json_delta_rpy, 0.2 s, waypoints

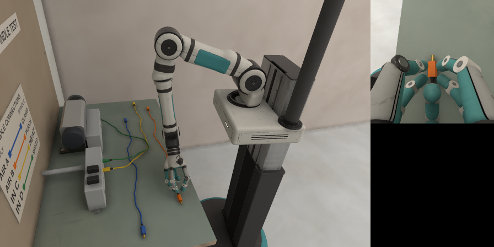R 344 161 47, -10 68 -72, 68 -48 -55, 25, tips 0 -24 147, 23 -7 147, 9 13 146, 12 -17 93, -15 -5 147. Base. Camera 479 903 904, -15 -82 -56, -99 14 7

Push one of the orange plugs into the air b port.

{"arm": {"position": {"x": 0.0, "y": 0.2, "z": -4.8}, "thumb": {"thumb_x": 0.0, "thumb_y": -0.1, "thumb_z": 0.0}, "index": {"index_x": 0.1, "index_y": 0.0, "index_z": 0.0}, "middle": {"middle_x": 0.4, "middle_y": 0.5, "middle_z": 0.0}, "ring": {"ring_x": 0.0, "ring_y": -0.4, "ring_z": 0.6}, "little": {"little_x": 0.1, "little_y": 0.1, "little_z": 0.0}}, "base": {"forward": 0.2, "left": 0.0, "turn_left": 0.0}}
